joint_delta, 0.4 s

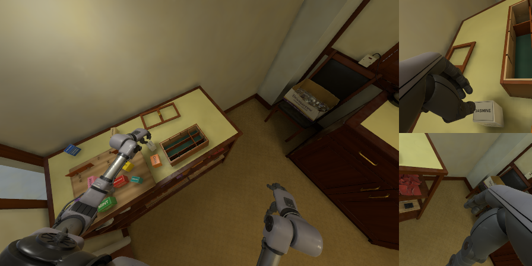R joints -18 0 137 0 -82 0, 350 -270 1103, 0 0 -100, 100 0 0, 96, tips 15 -12 123, 26 105 124, 5 106 125, -16 106 122, -40 102 103. L joints -7 33 93 31 -46 2, 458 469 984, 5 0 -100, -100 -1 -5, 13, tips 15 -33 124, 22 -61 125, 5 -61 125, -11 -40 65, -27 -38 59. Torso joints 688. Base. Camera 221 22 1783, 44 16 -88, 34 -94 0

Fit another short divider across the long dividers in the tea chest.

R500499500498500499500t500500500 L411614452475594729501t500500500i500500500m500500500r500500500l500500500
